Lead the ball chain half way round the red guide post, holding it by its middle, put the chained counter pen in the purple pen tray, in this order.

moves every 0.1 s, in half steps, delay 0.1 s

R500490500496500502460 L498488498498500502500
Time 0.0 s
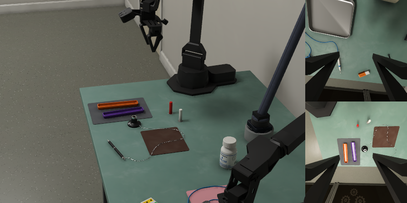C528 R499677674501600501532501405066 L548712461502600502532501405066

R503498492496500502460
R507510480496500502461
R517536457
R530566432
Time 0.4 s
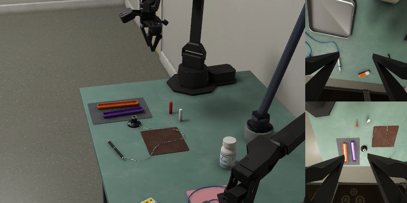C528 R499678673500600500532500405041 L548712462502600502532501405066

R537588414
R540602401
R540608397
R542610395498498502500
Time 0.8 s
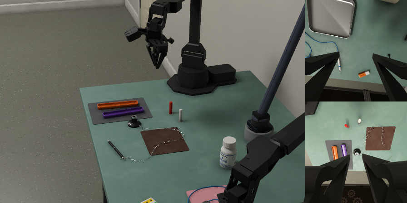C528 R504692660500600500532500405024 L548712462502600502532501405066

R546612395
R548612395
R548614399496496502500
R542614403
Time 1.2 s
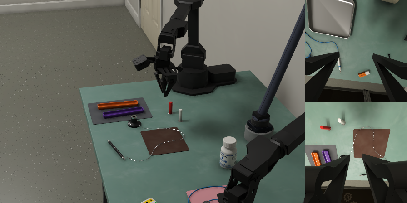C528 R512711644500600501532501405024 L548712462502600502532501405066

R533612414
R524612426
R515598445
R506576462
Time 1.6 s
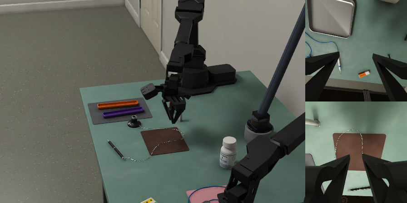C528 R518731632500600501533501406024 L548712462502600502532501405066

R503548476
hold
R500506492
hold
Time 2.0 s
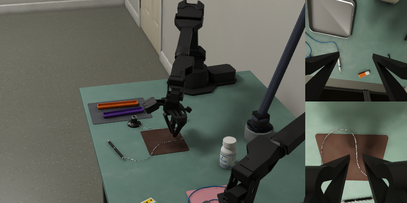C528 R518740628500600500533500406024 L548712462502600502532501405066

hold
R498502496
R496514498
R494526498
R494532496
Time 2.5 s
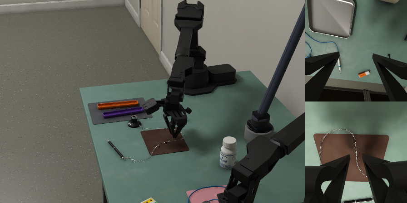C528 R518741628500600500533500406024 L548712462502600502532501405066

R494526496
R494514496
hold
R494502496498502500482
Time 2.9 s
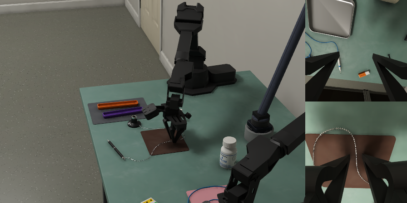C528 R518746628500600499534500406024 L548712462502600502532501405066

hold
hold
hold
hold
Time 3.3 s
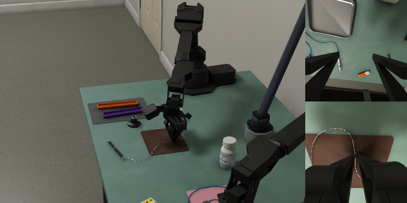C528 R518746628500600498533499406003 L548712462502600502532501405066

hold
R492502502500500502497
hold
hold
R494502502500500500505
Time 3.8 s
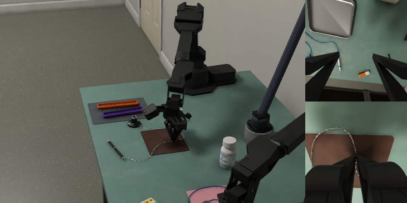C528 R518746628499600498533499406000 L548712462502600502532501405066

hold
hold
R498482492496500500500
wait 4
R498466494
R498446496
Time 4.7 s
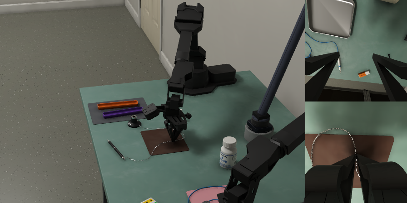C528 R518746628500600499533499406002 L548712462502600502532501405066

R494416506
R489390519494500502500
R483384545
R481398575
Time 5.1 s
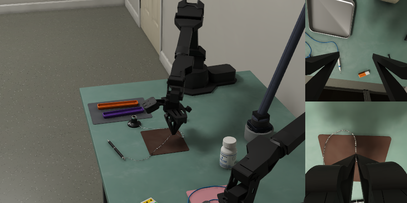C528 R518738630500600500534500406002 L548712462502600502532501405066

R482418605
R485434619
R492446623
R495454619
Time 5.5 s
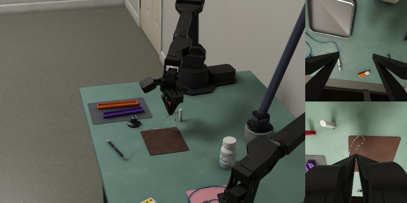C528 R516728647500600500534500406002 L548712462502600502532501405066

R503464610
R510474598
R517484579
R518490561
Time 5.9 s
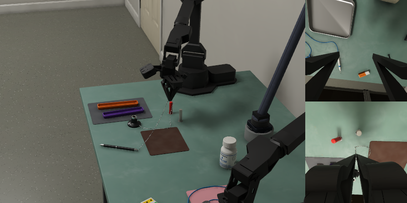C528 R517724665500600500533500406002 L548712462502600502532501405066

R512492537
hold
hold
hold
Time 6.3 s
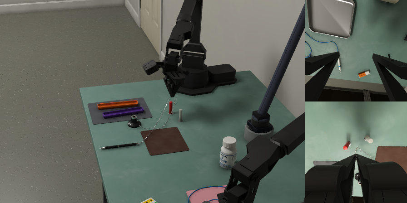C528 R519725671500600500533500406002 L548712462502600502532501405066

hold
hold
hold
hold
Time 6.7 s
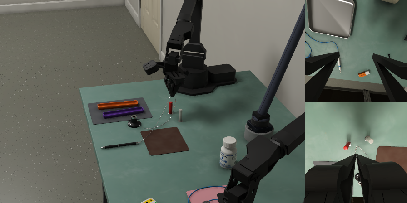C528 R519725671500600500533500406002 L548712462502600502532501405066

hold
hold
R513488511
R524488527
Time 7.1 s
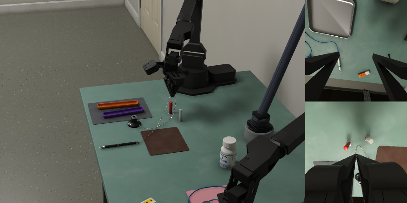C528 R519725671500600500533500406002 L548712462502600502532501405066

R529488544
R519488555
R493488551
R466488538
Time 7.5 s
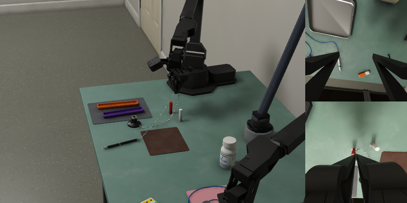C528 R523724679500600499534500406002 L548712461502600502532501405066

R449492513
R441498492
R446520477498502500500
R450542469
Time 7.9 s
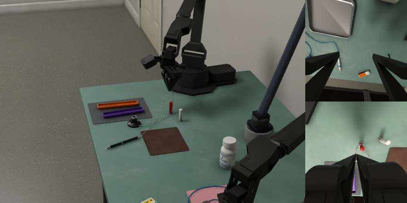C528 R516725682500600499534500406002 L548712462502600502532501405066

R452558469
R452564467
R450560465
R448554461
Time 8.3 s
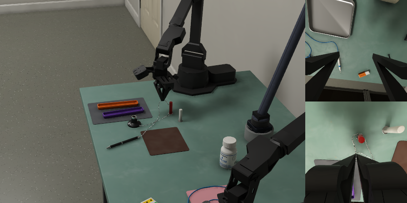C528 R509735678500600500534500406002 L548712462502600502532501405066

R450544463
R454536465
R464522474
hold
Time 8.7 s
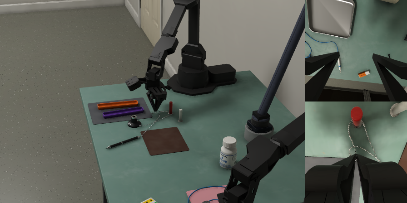C528 R502743674500600500533500406002 L548712462502600502532501405066

hold
hold
R493494488
hold
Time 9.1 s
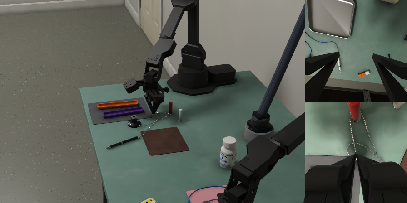C528 R501744674500600500533500406002 L548712461502600502532501405066

hold
hold
hold
hold
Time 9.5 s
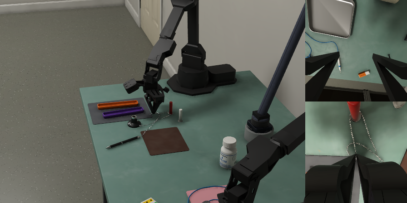C528 R501744673500600500533500406002 L548712461502600502532501405066

hold
R496492494
hold
hold
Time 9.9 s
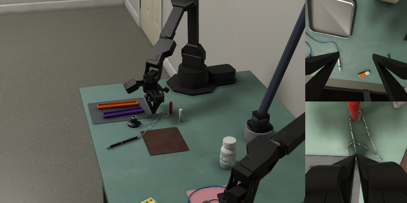C528 R501744673500600500533500406002 L548712461502600502532501405066

hold
hold
hold
hold
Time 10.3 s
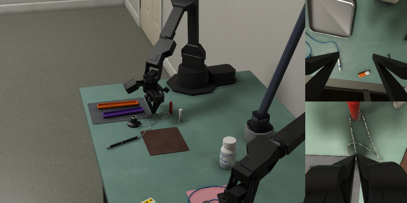C528 R501744673500600499533499406002 L548712461502600502532501405066

hold
R496492494498500502513
hold
hold
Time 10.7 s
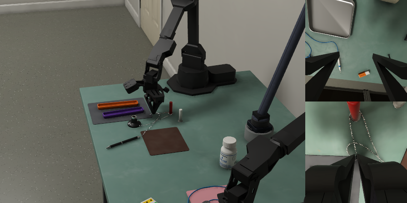C528 R501744673500600499533499406009 L548712461502600502532501405066

hold
hold
R496478492496498502500
R496460492496496502513
R491430483496494502500
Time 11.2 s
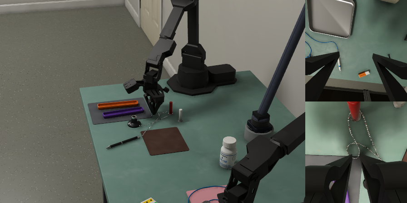C528 R501744674500600500533500406015 L548712461502600502532501405066

R486402471494490502500
R471400446494488502500
R455418417494484502500
R441444391494484502500
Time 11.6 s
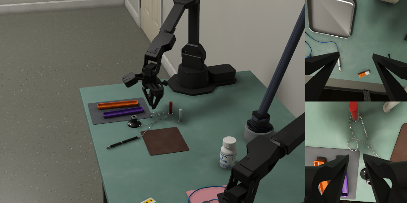C528 R500735671501600500538500407028 L548712461502600502532501405066

R434472376496484502500
R432486370496484502500
R432492368496484502500
R432492368498484500500
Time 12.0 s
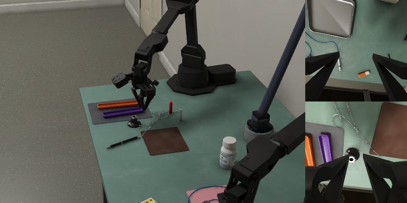C528 R490729654500600499545499411028 L548712461502600502532501405066

R432492368498484500500
R441504381498486500500
R456524399496490502500
R471540428496494502500
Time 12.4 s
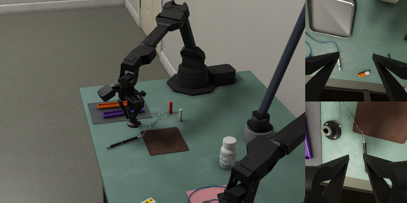C528 R479730634501600499553499415028 L548712461502600502532501405066

R485546453496496502500
R492534472
R493514482
hold
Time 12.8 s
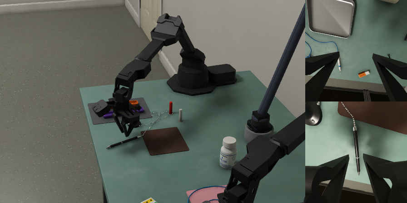C528 R476739626501600500555499416028 L548712461502600502532501405066

hold
R495488490
R498498492494498502500
R500512494496496502500
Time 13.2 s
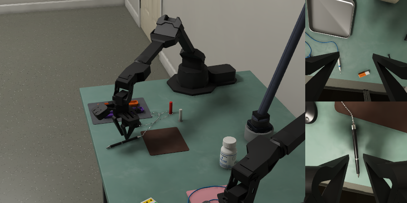C528 R476741626501600500555499417028 L548712461502600502532501405066

R502524496
R502528496
R502518494
R500506494
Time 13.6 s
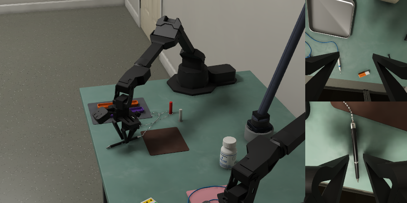C528 R476745626501600499556499417028 L548712461502600502532501405066

hold
R500494494496500502480
hold
hold
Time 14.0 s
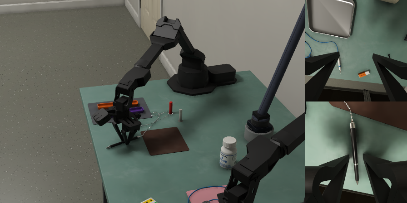C528 R476746625500600499556499417022 L548712461502600502532501405066

hold
hold
R489494509500502500497
hold
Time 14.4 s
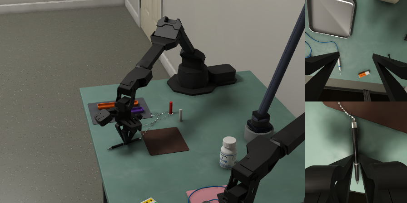C528 R477746624500600498557498418008 L548712461502600502532501405066

hold
R489490509
R489474511500504500500
R487452513500506500500
R489418521500510502500
R494386526496516504500
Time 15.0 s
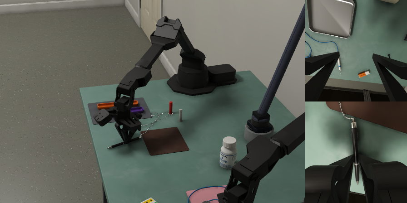C528 R477746626502600500556499417008 L548712461502600502532501405066

R499372548492518506500
R503388580492520504500
R499424608494520504500
R496452625494520504500
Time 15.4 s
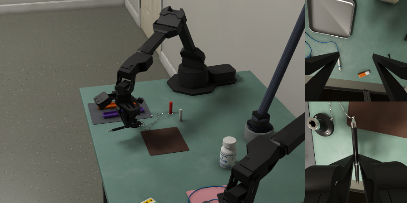C528 R478734635502600501548500412008 L548712461502600502532501405066

R498470630492520504500
R506480634492518504500
R510484636492518506500
R512488632494516504500
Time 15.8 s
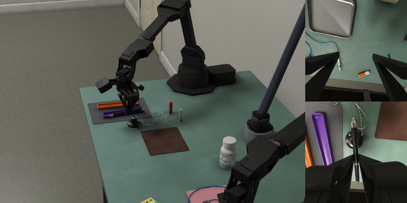C528 R478732656502600500538500407008 L548712461502600502532501405066

R507500612494514504500
R497514584494512504500
R489528551
R483532523
